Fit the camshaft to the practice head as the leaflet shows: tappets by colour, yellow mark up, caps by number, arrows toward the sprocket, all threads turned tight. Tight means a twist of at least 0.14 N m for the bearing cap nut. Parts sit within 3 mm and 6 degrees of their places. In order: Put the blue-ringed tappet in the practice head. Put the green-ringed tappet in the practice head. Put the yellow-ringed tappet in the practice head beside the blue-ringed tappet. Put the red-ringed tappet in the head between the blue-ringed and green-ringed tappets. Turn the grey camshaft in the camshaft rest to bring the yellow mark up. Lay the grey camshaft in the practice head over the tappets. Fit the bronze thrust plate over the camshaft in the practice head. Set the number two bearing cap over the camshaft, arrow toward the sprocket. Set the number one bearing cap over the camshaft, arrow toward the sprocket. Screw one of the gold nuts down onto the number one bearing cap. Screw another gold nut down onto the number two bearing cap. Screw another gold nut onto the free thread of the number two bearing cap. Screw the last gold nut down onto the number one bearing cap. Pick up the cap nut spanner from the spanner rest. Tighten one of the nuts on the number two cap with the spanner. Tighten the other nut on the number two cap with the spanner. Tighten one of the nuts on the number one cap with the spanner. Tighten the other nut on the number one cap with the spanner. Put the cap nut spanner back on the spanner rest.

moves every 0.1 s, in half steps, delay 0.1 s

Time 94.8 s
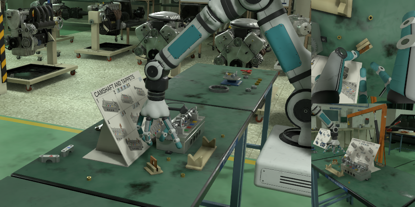C517 R502642599499600501411500454041t500472646i612463629m516523646r483523647l387464629e573513565

hold
hold
R501498503
hold
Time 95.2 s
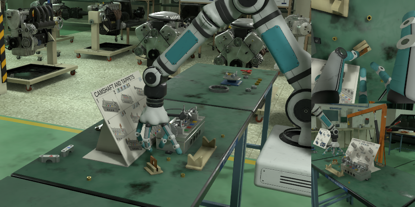C517 R502646598500600500412500453041t500472646i612463629m516523646r483523647l387464629e571515566

hold
R503498503
R503500503
hold
